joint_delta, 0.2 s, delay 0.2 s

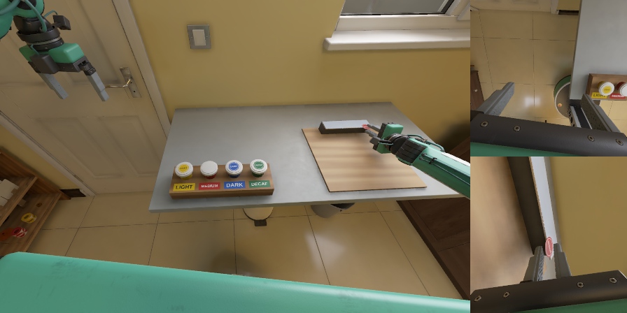R joints 57 64 -76 77 8 -5 -17, 780 -515 61, 93 13 -34, 33 6 94, 17. L joints 115 69 -97 97 -79 105 -152, 544 464 311, 0 0 -100, 0 -100 0, 110. Torso joints 653. Base. Camera 132 7 580, 65 6 -76, 9 -100 0

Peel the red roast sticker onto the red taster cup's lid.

R504495496493501501499500
